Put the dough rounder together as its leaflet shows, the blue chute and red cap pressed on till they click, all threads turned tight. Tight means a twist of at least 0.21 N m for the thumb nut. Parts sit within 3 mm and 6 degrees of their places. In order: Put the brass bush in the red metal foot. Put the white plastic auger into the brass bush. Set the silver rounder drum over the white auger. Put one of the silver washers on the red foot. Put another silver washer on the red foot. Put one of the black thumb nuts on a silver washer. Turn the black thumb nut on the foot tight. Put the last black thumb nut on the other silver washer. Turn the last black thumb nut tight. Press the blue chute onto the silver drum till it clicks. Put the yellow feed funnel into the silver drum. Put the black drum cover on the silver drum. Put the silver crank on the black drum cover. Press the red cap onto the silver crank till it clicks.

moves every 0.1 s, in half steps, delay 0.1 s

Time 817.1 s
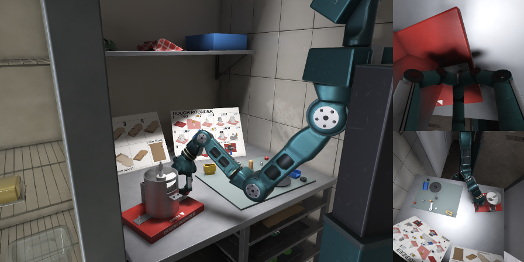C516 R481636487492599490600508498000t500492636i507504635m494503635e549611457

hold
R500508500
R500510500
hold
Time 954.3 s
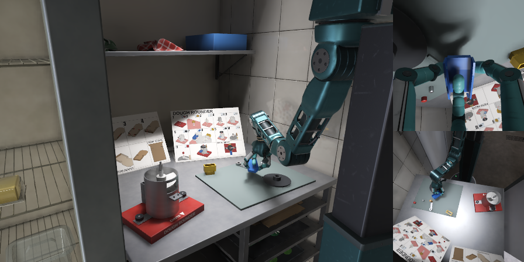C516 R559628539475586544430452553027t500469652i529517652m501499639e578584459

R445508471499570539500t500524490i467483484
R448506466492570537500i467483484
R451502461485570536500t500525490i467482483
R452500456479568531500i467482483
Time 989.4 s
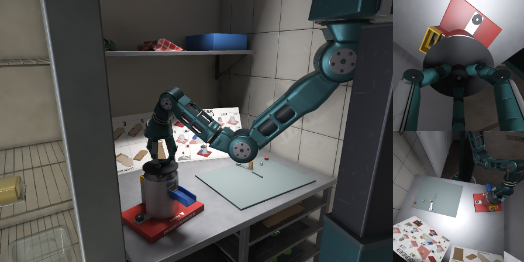C516 R463593468500600500575500434029t500478652i520511653m480512652e532568442

R503512499
R501514498
R500516500
R500516500
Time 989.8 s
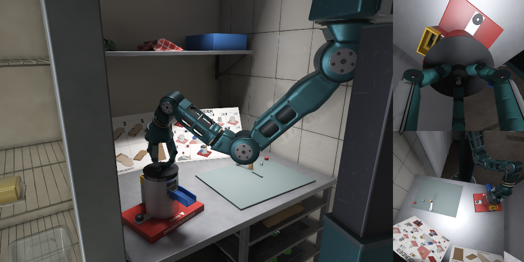C516 R464596468500600500575500434029t500478652i520511653m480512652e533569442

R500512500
R500508500
R502508501
hold
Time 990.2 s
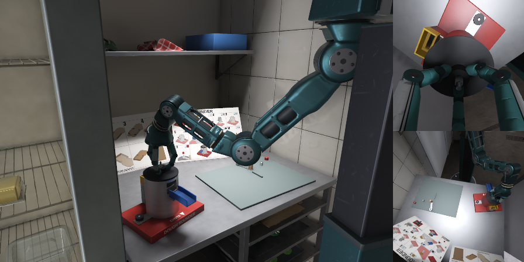C516 R464599468500600500575500434029t500478652i520511653m480512652e534570442

hold
Ri485493493m514491493
Ri485493493m514491493
Ri485493493m514491493
Rt500508497i489495495m511493495
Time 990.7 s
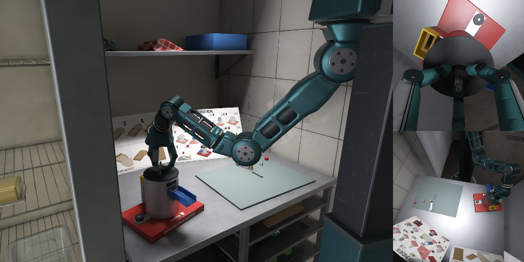C516 R464599468500600500575500434029t500478652i520511653m480512652e534570442

Rt500503499i496498498m504498498
Rt500499500i501500500m499500500
Rt500499500m499501500
Rt500498500i501501500m499501500
Rt500498500i502501500m498501500
Rt500496500i503502500m497502500
Ri503502500m498501500
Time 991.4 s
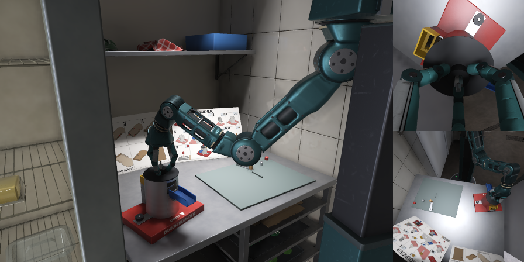C516 R464599468500600500575500434035t500474653i522513653m477513653e534570442

hold
hold
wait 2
R500496500
R500478500
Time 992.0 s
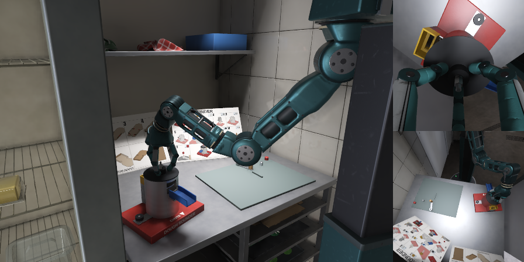C516 R464599468500600500575500434040t500472653i525514653m476514653e534570442

R502458501
R509436508500506500500
R523428521500514500500
R551444550500528500500
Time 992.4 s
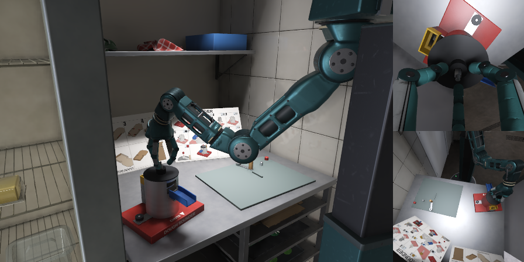C516 R465588470499600500573500432040t500472653i525514653m476514653e531567443

R581470578500542500500
R598500590498546499500
R600520594499548497500
R596532592499548497500
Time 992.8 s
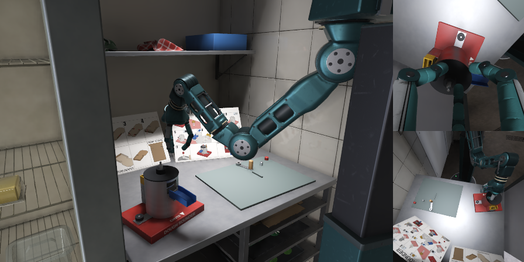C516 R482584486499600499550500413040t500472653i525514653m476514653e538570451

R596536589501548498500
R596538589501546498500
R596536589501546498500
R596536592501546498500
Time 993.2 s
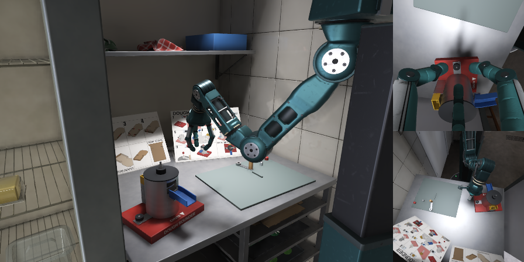C516 R503592505499600499517500401040t500472653i525514653m476514653e549575458

R596536592501548498500
R598538590501548498500
R596538589501546498500
R596536589501546498500
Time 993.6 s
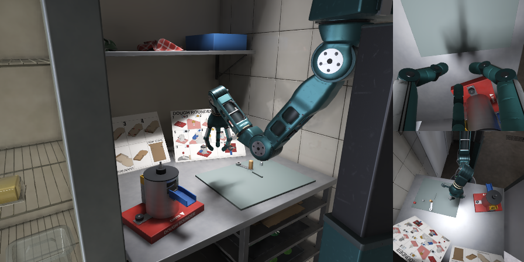C516 R524600525500600499481499402040t500472653i525514653m476514653e558575465

R595536590503546499500
R596538592503546499500
R595536590501546498500
R591538586500544500500
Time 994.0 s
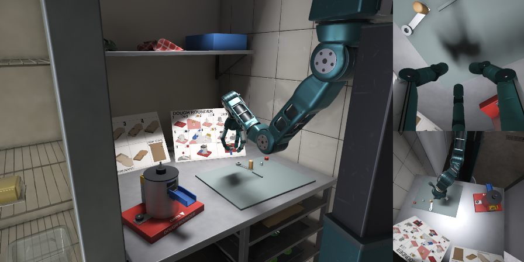C516 R545608544500600500449500414040t500472653i525514653m476514653e564571476

R585540580503542499500
R572542567503536499500
R556542555503530499500
R535544535503520499500
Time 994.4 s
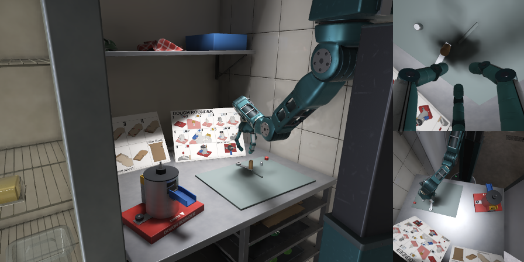C516 R562617560500600499426499433040t500472653i525514653m476514653e569563487

R516542517503510499500
R504526505501504498500
hold
hold
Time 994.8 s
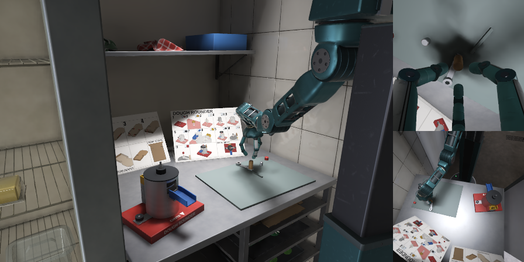C516 R566624564501600500421500438040t500472653i525514653m476514653e570560490

hold
R500522500t500503500i497498500m503498500
R502542501499498502500t500506500i495497500m505497500
R502548501i495497500
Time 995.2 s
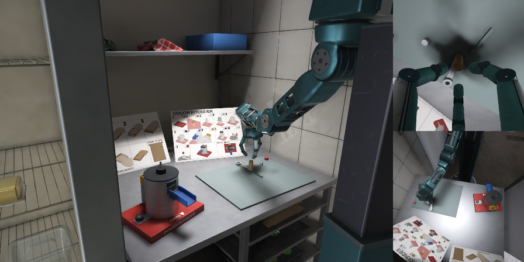C516 R566627564501600500421500438037t500473653i524514653m477513653e570560490

R500542500t500506500i495497500m505497500
R500528500t500506500i495497500m505497500
R500514500t500506500i495497500m505497500
Rt500506500i495497500m505497500
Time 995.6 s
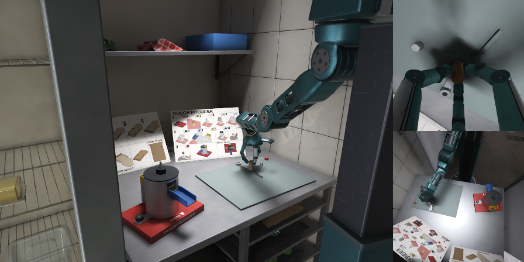C516 R566635564500600500422500438023t500481653i517510653m483510653e569557492

Rt500501500i494497500m501499500
Rt500502499i497498499m503498499
Rt500512494i486492491m515491491
R500502500t500520489i478487484m525486484
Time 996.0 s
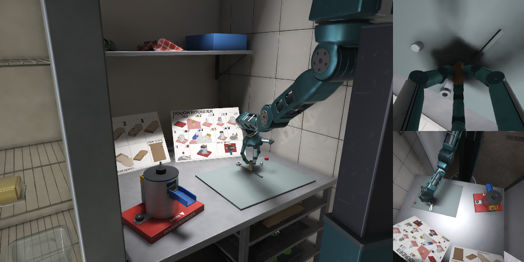C516 R566635564500600500422500438017t500484653i514508653m485509653e569557492

Rt500520489i477487484m525485483
Rm524486484
Rt500518490
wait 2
R498478499500498500500
R494458494500496500500
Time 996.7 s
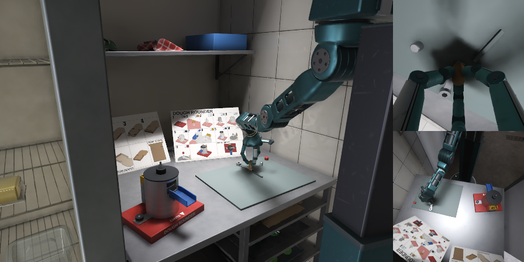C516 R566635564500600500422500438015t500485652i513508652m485509652e569558492

R483450485500490500500
R472452473500484500500t500519490i477487484m525485483
R458452461500478500500t500522488i474485481m528483480
R449452450500474500500t500524486i471484478m531482477
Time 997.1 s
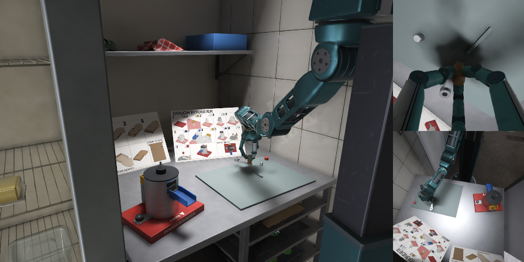C516 R561624560500600500428500431015t500485652i513508652m485509652e569567483

R436448440500468500500t500525485i470483477m532481475
R425444431500462500500m532481475
R416442423499458502500m532481475
R412440418499456502500
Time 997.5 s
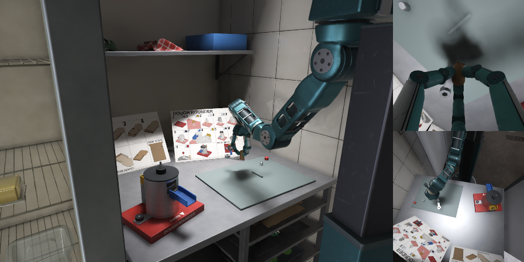C516 R547613546500600500448500415015t500485652i513508652m485508652e565574472

R408440416500456500500
R410442417500456500500
R408442416497454501500
R408440416497454501500
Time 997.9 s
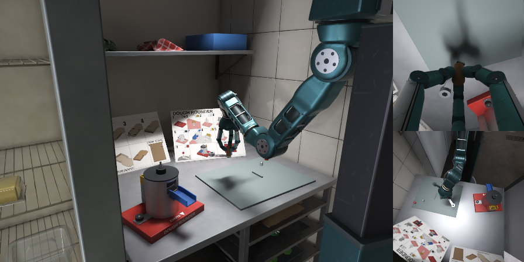C516 R528601528500600501478501402015t500485652i513508652m485508652e557576464

R407440418499456502500
R408440416499456502500
R408440416499456502500
R410440417500456500500
